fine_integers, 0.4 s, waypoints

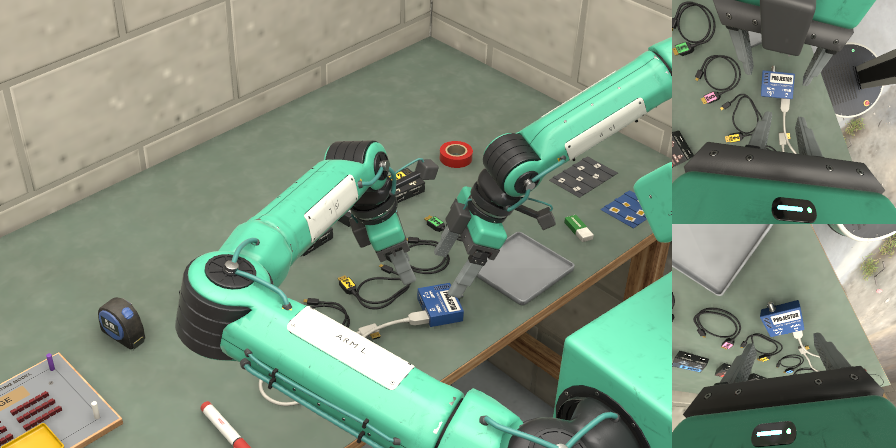R 560 -72 86, 21 35 -91, -88 48 -2, 85. L 580 6 120, -16 -31 -94, -88 47 0, 36. Camera -372 839 1209, 63 -47 -62, -61 -79 -2
56004,-7188,8557,-14111,23708,2744,8530,57979,558,11955,14492,-24263,2639,3582

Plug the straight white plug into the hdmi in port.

55522,-7888,12135,-14236,23690,2781,8530,57980,589,11863,14589,-24279,2663,3582
